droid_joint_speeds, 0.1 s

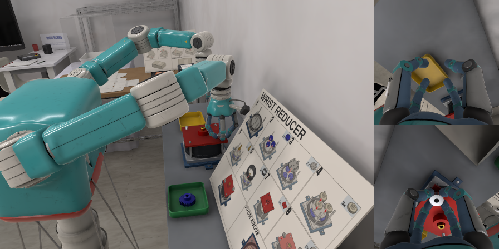R joints 113 31 -90 69 -66 86 67, 529 -53 91, 0 0 -100, -99 15 0, 20, tips 0 -15 123, 15 0 123, 0 18 123, -18 0 123. L joints 110 62 -94 84 -67 87 49, 533 274 110, 0 1 -100, 99 14 0, 44, tips 0 29 123, 28 0 123, 0 -29 124, -29 0 123. Torso joints 320. Base. Camera 363 -820 510, 7 90 -43, 99 -11 -8

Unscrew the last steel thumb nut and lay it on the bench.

[-0.11, -0.01, 0.23, -0.03, -0.18, 0.15, -2.19, 0.96, 0.000, 0.001, -0.011, 0.000, 0.000, -0.010, 0.000, 0.000, 0.000, 0.000, 0.000, 0.000, 0.00, 0.00, 0.00, 0.00, 0.00, 0.00, 0.00, 0.65, 0.000, 0.000, 0.000, 0.000, 0.000, 0.000, 0.000, 0.000, 0.000, 0.000, 0.000, 0.000, 0.000, 0.000, 0.000, 0.00]
